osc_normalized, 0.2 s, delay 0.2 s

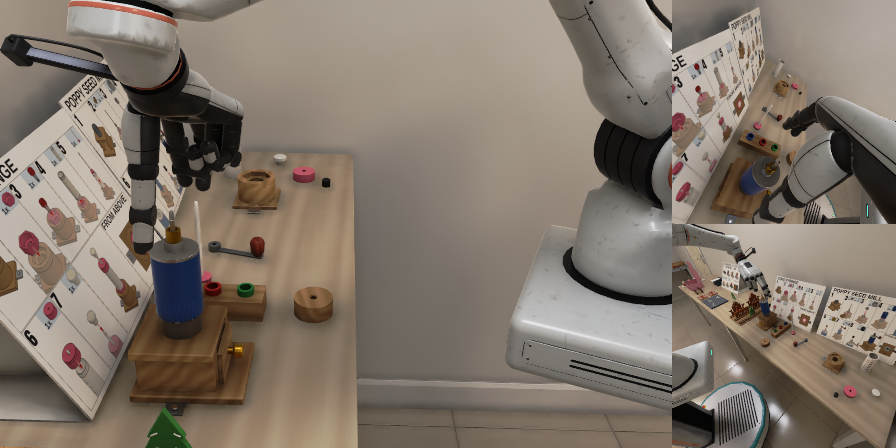R 577 310 254, 7 -2 -100, 25 -97 4, 136, tips 22 -15 176, 33 147 178, 9 146 179, -14 57 94, -30 56 84. Base. Camera 105 914 606, 35 -82 -45, -91 -40 2

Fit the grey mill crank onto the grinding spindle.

[-0.051, -0.074, -0.011, -0.001, 0.001, -0.007, -0.73, 0.003, 0.051, 0.004, -0.002, -0.053, 0.004, 0.000, -0.050, 0.004, 0.000, 0.000, 0.000, 0.000, 0.000, 0.000, 0.000, 0.000, 0.000]
